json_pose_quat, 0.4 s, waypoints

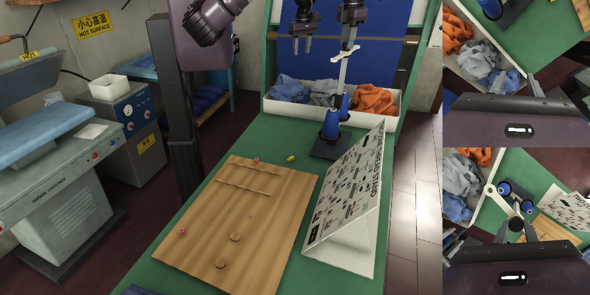R 548 -6 445, 0 0 -100, 23 -97 0, 32. L 427 197 368, 0 0 -100, -94 -34 0, 46. Base. Camera 199 -1074 756, -11 82 -57, 99 7 -9
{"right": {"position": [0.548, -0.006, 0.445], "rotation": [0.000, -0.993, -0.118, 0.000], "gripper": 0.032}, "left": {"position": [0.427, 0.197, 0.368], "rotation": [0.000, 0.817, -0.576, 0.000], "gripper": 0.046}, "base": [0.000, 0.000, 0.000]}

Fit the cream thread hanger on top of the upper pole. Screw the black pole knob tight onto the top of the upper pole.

{"right": {"position": [0.548, -0.004, 0.444], "rotation": [0.000, -0.975, 0.221, 0.000], "gripper": 0.024}, "left": {"position": [0.427, 0.197, 0.367]}}
